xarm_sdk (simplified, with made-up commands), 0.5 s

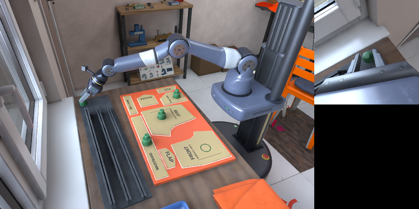R 870 -195 789, 68 -16 -72, -24 -97 0, 38. Base. Camera 846 807 1450, -29 -74 -61, -93 36 0
arm.set_servo_cartesian([870.1, -194.6, 788.9, -179.6, -44.2, -14.0])
arm.set_gripper_position(292)
base.move(0.0, 0.0, 0.0)

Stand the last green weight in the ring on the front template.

arm.set_servo_cartesian([869.7, -194.7, 788.7, -180.3, -44.1, -13.5])
arm.set_gripper_position(0)
base.move(0.0, -0.1, 0.0)
